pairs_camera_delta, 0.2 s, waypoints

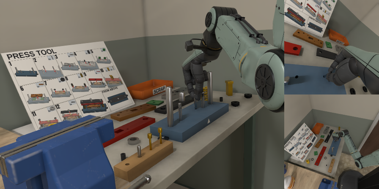R 176 -1 882, 9 96 25, -33 -21 92, 0, tips 19 43 149, 22 67 150, 8 53 82, -14 50 73. Base. Camera 306, -8 -97 -24

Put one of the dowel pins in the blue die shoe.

position x=+0 y=+1 z=+0 thumb thumb_x=+1 thumb_y=+3 thumb_z=-1 index index_x=+0 index_y=-3 index_z=-1 middle middle_x=+0 middle_y=+0 middle_z=+1 ring ring_x=+0 ring_y=+0 ring_z=+1
